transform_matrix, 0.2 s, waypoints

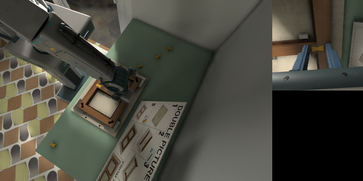R 504 -112 886, 0 0 -100, 99 -11 0, 33. Base. Camera 639 -255 1522, -14 30 -94, 92 40 -1
matrix: 0.107 0.994 0.005 0.504 0.994 -0.107 -0.003 -0.112 -0.002 0.005 -1.000 0.886; gripper: 0.033
base: 0.000 0.000 0.000

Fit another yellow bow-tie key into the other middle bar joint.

matrix: 0.108 0.994 0.005 0.504 0.994 -0.108 -0.003 -0.112 -0.002 0.005 -1.000 0.891; gripper: 0.038
